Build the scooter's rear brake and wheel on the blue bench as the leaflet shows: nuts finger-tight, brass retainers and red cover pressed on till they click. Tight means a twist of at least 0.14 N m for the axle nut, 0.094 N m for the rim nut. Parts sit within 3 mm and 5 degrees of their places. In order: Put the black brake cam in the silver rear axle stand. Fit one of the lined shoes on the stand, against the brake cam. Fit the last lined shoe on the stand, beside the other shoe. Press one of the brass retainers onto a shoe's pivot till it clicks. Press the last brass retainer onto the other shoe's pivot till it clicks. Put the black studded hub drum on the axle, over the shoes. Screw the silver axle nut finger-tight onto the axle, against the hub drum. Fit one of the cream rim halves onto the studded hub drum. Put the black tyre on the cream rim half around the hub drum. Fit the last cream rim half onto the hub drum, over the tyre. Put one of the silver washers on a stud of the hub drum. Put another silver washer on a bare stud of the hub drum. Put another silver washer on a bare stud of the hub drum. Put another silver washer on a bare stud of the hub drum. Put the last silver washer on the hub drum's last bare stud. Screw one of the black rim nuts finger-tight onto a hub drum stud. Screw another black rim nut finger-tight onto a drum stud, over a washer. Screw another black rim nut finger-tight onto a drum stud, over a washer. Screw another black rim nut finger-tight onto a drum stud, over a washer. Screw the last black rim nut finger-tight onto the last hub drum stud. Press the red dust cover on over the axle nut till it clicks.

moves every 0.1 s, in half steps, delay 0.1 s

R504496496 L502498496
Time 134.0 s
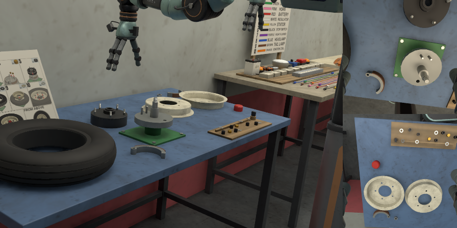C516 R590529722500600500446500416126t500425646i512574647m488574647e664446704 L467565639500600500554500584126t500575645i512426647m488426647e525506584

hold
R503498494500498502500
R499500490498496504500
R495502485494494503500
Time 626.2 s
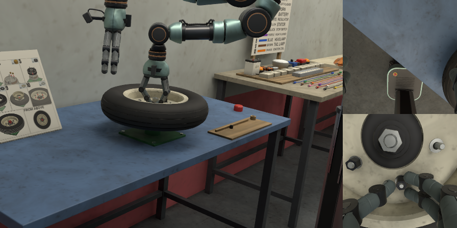C516 R494594630501600500598499482010t500485646i512513647m488513646e572519632 L466550553500600500500500600126t500575645i512426647m488426647e544492537

Rt500502499i500499500m500500501
R502498500t500505498i500496499m500497499
Rt500509496i500494497m500494497
Rt500512495i500492496m500491496
Ri500493497m500493497
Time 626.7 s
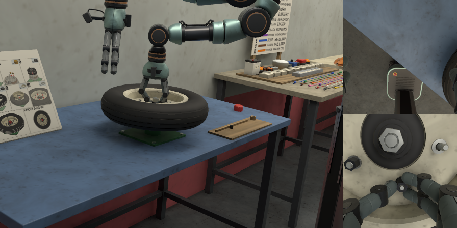C516 R494595630501600500598499482004t500489644i512510645m488510645e572519632 L466550553500600500500500600126t500575645i512426647m488426647e544492537

Rm500493498
hold
Ri500493498
Rt500510496
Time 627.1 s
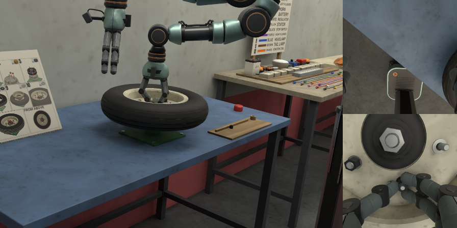C516 R494595630501600500598499481002t500490644i512509645m488508645e572519632 L466550553500600500500500600126t500575645i512426647m488426647e544492537

R504496500500524500500
R504496500500570500500
R506498503500604500500t500511495i500493497
R506498501500614500500
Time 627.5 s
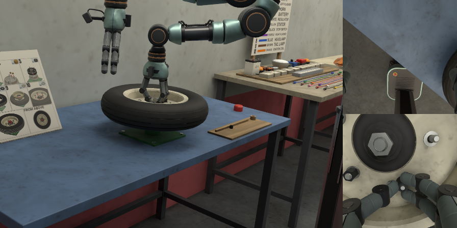C516 R494595630501600500582499443001t500491644i512508645m488508645e572519632 L466550553500600500500500600126t500575645i512426647m488426647e544492537

R506496501500618500500t500510496
R506496501500618500500t500509496
R506498499502618500500i500494498
R506498499502620500500t500508497i500495498m500496499
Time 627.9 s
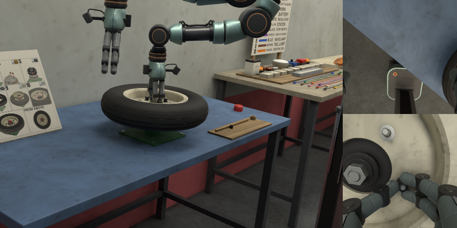C516 R495595631501600500513500401001t500491644i512508645m488509645e573519632 L466550553500600500500500600126t500575645i512426647m488426647e544492538

R506496497500618500500
R506496497500616500500t500507497
R504498496500616500500i500496499m500496499
R504498496500620500500t500505498i500497499m500497499
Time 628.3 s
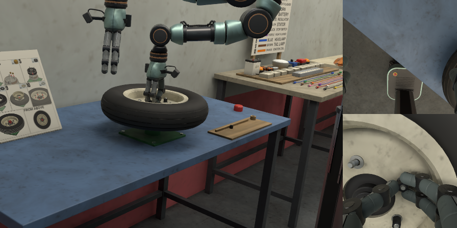C516 R496595630501600500435500424001t500491645i512509646m488509646e574519632 L466550553500600500500500600126t500575645i512426647m488426647e544492537

R504498496500618500500m500498499
R502498496500618500500t500504498i500498499
R502498496502620500500t500503498m500499499
R502498496502618500500t500502499i500499500m500499500
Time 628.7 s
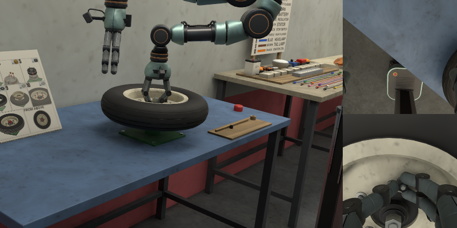C516 R496595630500600500400500497002t500490645i512509646m488510646e574520632 L466550553500600500500500600126t500575645i512426647m488426647e544491537

R500498496500618500500t500503499
R500498498500618500500t500506498i500497499m500496499
R500498498500616500500i500496498m500495498
R500498498500618500500
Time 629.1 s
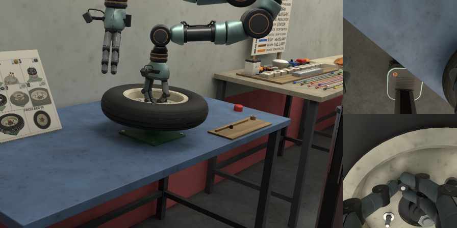C516 R496595629500600500431501573001t500491645i512508646m488510646e574519631 L466550553500600500500500600126t500575645i512426647m488426647e544491537

R500498500500616500500t500505498i500497499m500496499
R500498500502618500500t500504498i500498499m500497499
R500498500502618500500
R500498500500616500500i500499500m500498500
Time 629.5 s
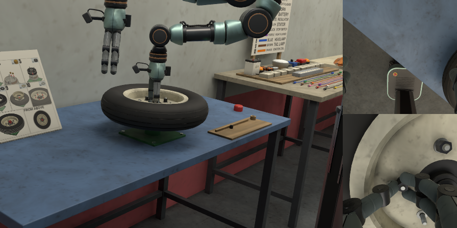C516 R495595629500600500507500600002t500490645i512508646m488510646e573519631 L466550553500600500500500600126t500575645i512426647m488426647e544492537

R500498502500620500500t500504499
R502498502500618500500
R502498502500618500500m500497499
R502498502500616500500t500503499m500499500
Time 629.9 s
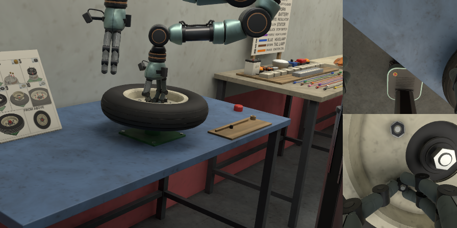C516 R494595629500600500580500561002t500490645i512509646m488510646e573519631 L466550553500600500500500600126t500575645i512426647m488426647e544492537

R504498502500592500500t500502499i500499500
R504498500500548500500t500500499i500500499m500501500
R504498500500516500500t500499500i500502500m500502500
Rt500498500i500504500m500503500
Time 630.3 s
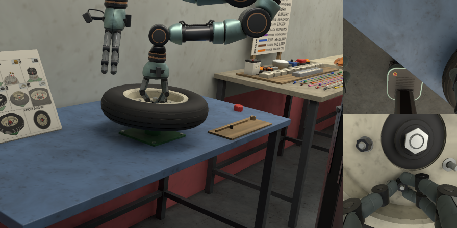C516 R494595629500600500598500522004t500488645i512509646m488511647e573519632 L466550553500600500500500600126t500575645i512426647m488426647e544492538

R502498498t500498500
Ri500502500m500502500
Rm500501500
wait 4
R502490498500452500500
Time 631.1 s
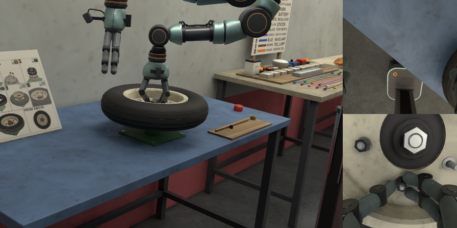C516 R494595629500600500598500522009t500487645i512512646m488513647e573519632 L466550553500600500500500600126t500575645i512426647m488426647e544491537

R502484496500406500500
R502484496500386500500
R504486496500382500500
R506492499500382500500
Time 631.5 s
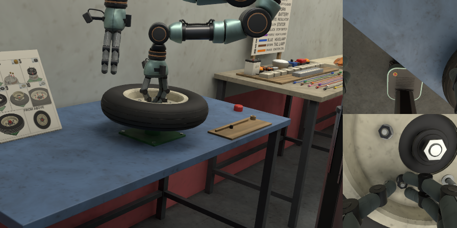C516 R494592629500600500566500575009t500487645i512512646m488513647e573519631 L466550553500600500500500600126t500575645i512426647m488426647e544491537

R506496499500384500500i500501500
R506498499500382500500t500499500
R506498499500382500500
R506498501498380500500
